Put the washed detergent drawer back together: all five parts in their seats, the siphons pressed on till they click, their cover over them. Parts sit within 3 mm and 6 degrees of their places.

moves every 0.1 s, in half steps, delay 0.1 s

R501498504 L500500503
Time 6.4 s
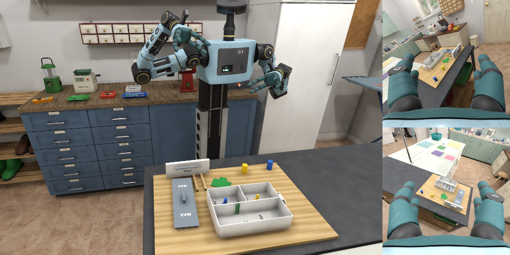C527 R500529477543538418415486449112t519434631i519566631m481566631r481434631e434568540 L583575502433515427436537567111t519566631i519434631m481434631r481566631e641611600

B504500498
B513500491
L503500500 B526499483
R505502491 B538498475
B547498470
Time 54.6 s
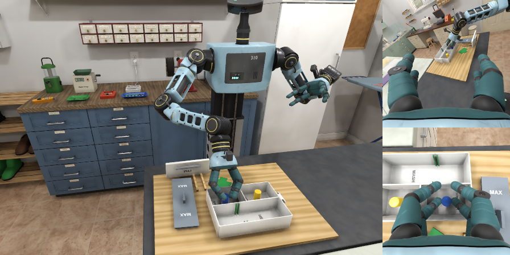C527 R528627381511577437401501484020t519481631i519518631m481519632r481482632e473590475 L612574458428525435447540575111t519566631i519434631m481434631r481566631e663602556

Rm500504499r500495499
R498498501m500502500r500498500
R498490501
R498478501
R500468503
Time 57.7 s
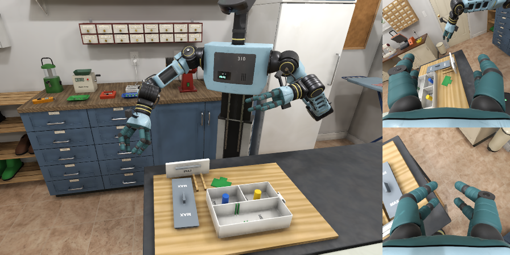C527 R442610423475577442409501541030t519477631i519523631m481524631r481477631e446586526 L555574440404525486497540592111t519566631i519434631m481434631r481566631e653602497

B503501423
B503502426
B503502430
B503501436
B502501443
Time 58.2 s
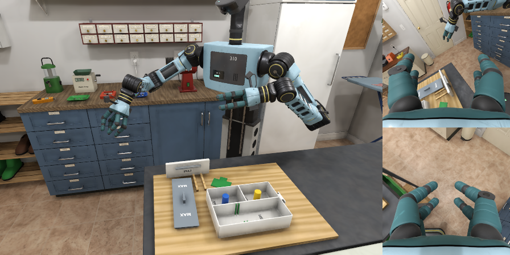C527 R412610459459577451424501565030t519477631i519523631m481524631r481477631e445586558 L525574444404525513523540589111t519566631i519434631m481434631r481566631e636602471

B502501449
B502501457
B501501465
B501501474
B501501483
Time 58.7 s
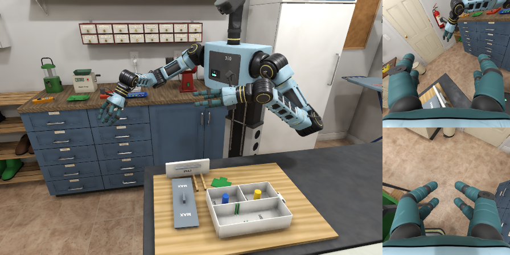C527 R400610484452577459436501577030t519477631i519523631m481524631r481477631e449586577 L509574451408525529537539584111t519566631i519434631m481434631r481566631e621602458

B500500493
hold
hold
hold
hold
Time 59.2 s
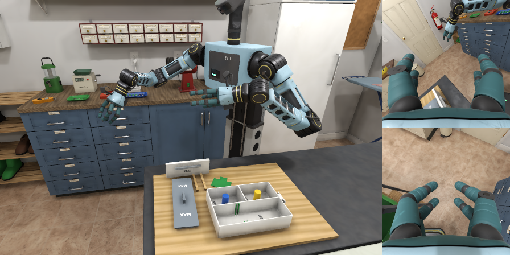C527 R399610488451577460437501578030t519477631i519523631m481524631r481477631e450586580 L507574452408525531539540583111t519566631i519434631m481434631r481566631e618602456

L499502496500498497500t500497500i500504500m500504500r500496500
L497506487498494494500t500488500i500512500m500512500r500488500
L493514475496490485500t500488500i500512500m500512500r500488500
L487522462494484477500t500489500i500511500m500511500r500489500
L480530449493478465500t500489500i500511500m500511500r500489500
L476536440492470458500t500489500i500511500m500511500r500489500
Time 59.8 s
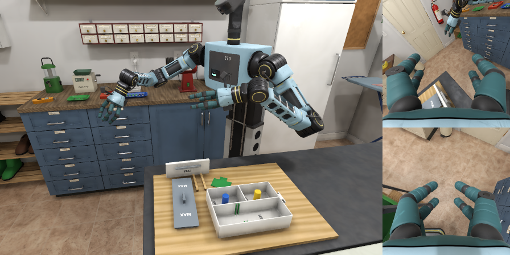C527 R399610488451577460437501578030t519477631i519523631m481524631r481477631e450586580 L505577448409532526538538584092t519554631i519446631m481446631r481554631e618600452

L475542436491466451500t500489500i500511500m500511500r500489500
L476544440493462447500t500489500i500511500m500511500r500489500e453430412
L483544450496460444500t500489500i500511500m500511500r500489500e436442423
L492544461500458442500t500489500i500511500m500511500r500489500e423462438
L504546476502458442500t500488500i500512500m500512500r500488500
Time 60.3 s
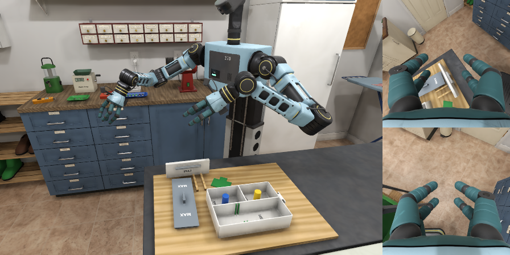C527 R399610487451577460437501578030t519477631i519523631m481524631r481477631e450586580 L500587435423564504529530591060t519537631i519461631m481461631r481539631e610587434

L517546489505460442500t500489500i500512500m500512500r500488500
L528548500509462444500t500494500i500505500m500505500r500495500
L534550504512462444500t500497500i500506500m500506500r500494500
L535552503515462445500t500495498i500506498m500506498r500494498e439494484
L533552497519462447500t500490497i500515496m500515496r500485496e448480483
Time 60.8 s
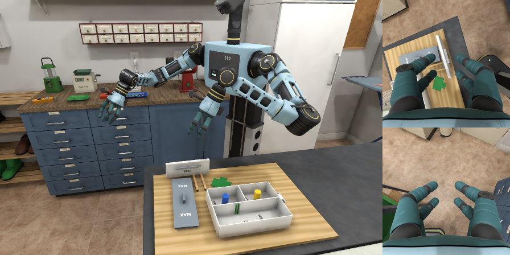C527 R399610488451577460437501578030t519477631i519523631m481524631r481477631e450585581 L504598431457590490511516598034t519524631i519473632m481473632r481527632e595584427

L524552489520464451500t500500499i500502500m500502500r500498500e457472481
L516552482519468457500t500503501e464470483
L509552483517474466500e467476488
L505550483513480474500e478482492
L504544489508488484500
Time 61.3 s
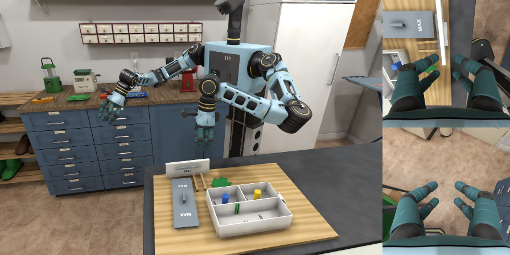C527 R399610488451577460437501578030t519477631i519523631m481524631r481477631e450586581 L509610429493600496489503599027t519522631i519478631m481478631r481522631e586579424

L503536495504494492500
L502526499
L501518502
hold
L503504500
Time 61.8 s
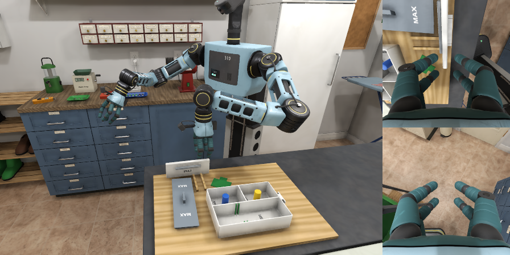C527 R399610488451577460437501578030t519477631i519523631m481524631r481477631e450585581 L509617427500600500483500599029t519523631i519478631m481478631r481522631e584578424

hold
hold
L501498502
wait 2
L503512500500498500500
L503526498
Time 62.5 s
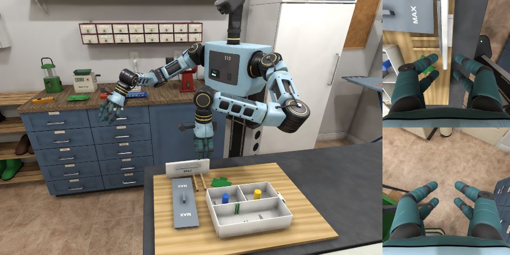C527 R399610488451577460437501578030t519477631i519523631m481524631r481477631e450585581 L509618427500600500483500599029t519523631i519478631m481478631r481522631e585579424

L505536496
L504534499
L503528500
L501520502
hold
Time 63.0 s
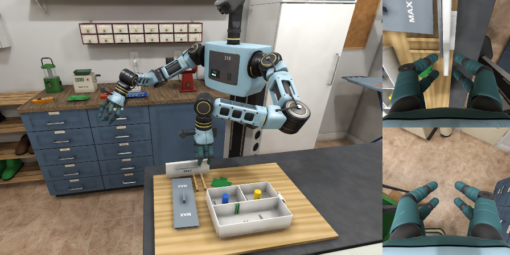C527 R399610488451577460437501578030t519477631i519523631m481524631r481477631e450585581 L510625426500600500482500598029t519523631i519477631m481477631r481522631e586580424

L501504502
hold
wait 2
Lt500495500i500506500m500506500r500494500
hold
hold
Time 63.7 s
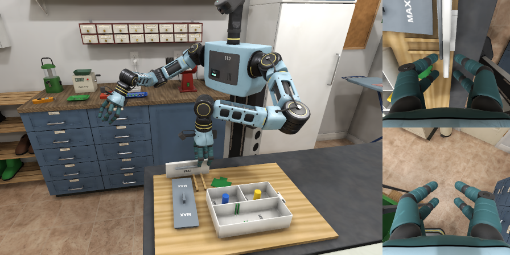C527 R399610488451577460437501578030t519477631i519523631m481524631r481477631e450585581 L510626426500600500483500598027t519522631i519478631m481478631r481522631e586581425

Lt500495500i500506500m500506500r500494500
Lt500495500i500505500m500505500r500494500
Li500506500m500506500
Lt500495500i500505500m500505500r500495500
Lt500497499i500506498m500506498r500494498
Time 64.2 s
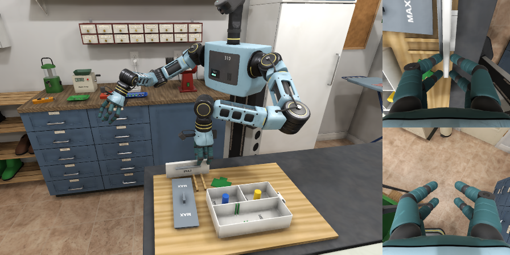C527 R399610488451577460437501578030t519477631i519523631m481524631r481477631e450585581 L510626426500600500483500598011t519514631i519487631m481487631r481513631e586581425

Lt500483491i500526484m500527484r500472484
Lt500472482i500541467m500542467r500458467
L503496500t500471480i500542464m500543463r500457463
L502490503t500470479i500543462m500543461r500456461
L501484502t500469478i500545458m500545457r500455457
L501478502t500468476i500546454m500546454r500454454
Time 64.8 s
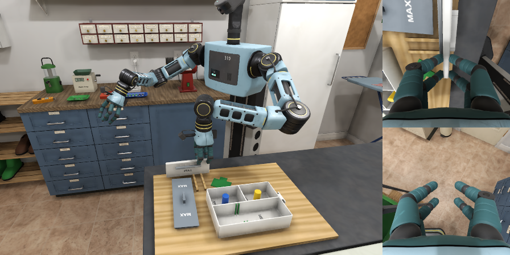C527 R399610488451577460437501578030t519477631i519523631m481524631r481477631e450585581 L510625426500600500483500598004t519510629i519490630m481490630r481510630e586580424

L501474502i500546453m500546453r500453453
L503472500t500467476
L504466502501498502500i500546452m500547452r500453452
L504452502i500547452
L515444496503490500500e504468486
